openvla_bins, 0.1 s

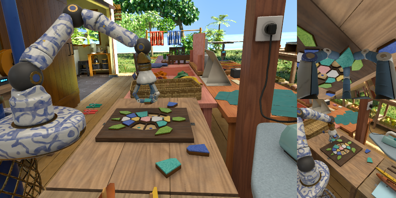R 2 13 967, 11 96 26, 98 -15 13, 38, tips 0 -27 132, 23 13 132, -23 14 132. Base. Camera 348, -4 -96 -28

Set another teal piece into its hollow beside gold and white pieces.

139 134 113 129 144 131 41 128 128 128 128 128 128 128 128 128 128 128 128
